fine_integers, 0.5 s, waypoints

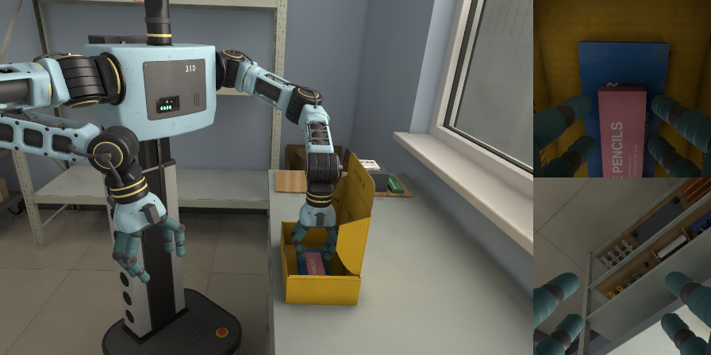R 400 -290 927, 18 14 -97, -3 99 14, 64, tips 19 -40 131, 19 40 131, -19 40 131, -19 -40 131. L 534 59 829, 1 -1 -100, 77 64 0, 44, tips 19 29 131, 19 -30 131, -19 -29 131, -19 29 131. Base. Camera 898 -601 1331, -57 72 -38, 78 63 3
40040,-29050,92703,-185,29528,2135,6367,1879,-3980,13077,1857,4007,13132,-1857,3976,13110,-1857,-4002,13107,53409,5911,82911,13297,28266,-52,4361,1862,2945,13056,1857,-3035,13058,-1857,-2946,13102,-1857,2913,13088,0,0,0

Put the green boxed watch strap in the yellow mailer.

40014,-29050,92717,-184,29525,2128,6397,1874,-3982,13073,1857,3997,13112,-1857,3974,13111,-1857,-3984,13108,44221,8617,88881,13060,28408,-64,4469,1862,3045,13056,1857,-3010,13061,-1857,-3034,13102,-1857,3082,13089,-3,8,0
